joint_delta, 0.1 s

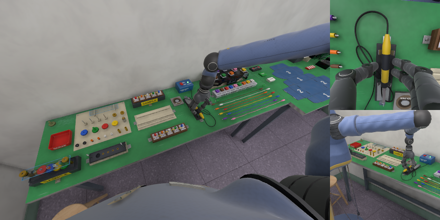R joints 103 47 -124 117 -64 -3 50, 644 -287 45, -1 0 -100, -28 96 1, 35, tips 0 -29 176, 15 28 178, -15 28 178. Torso joints 722. Base. Head -5 52. Camera 131 -13 730, 61 -5 -79, -8 -100 0

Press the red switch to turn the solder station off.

R515504508508486513505501t500500500i500500500m500500500 B500500500
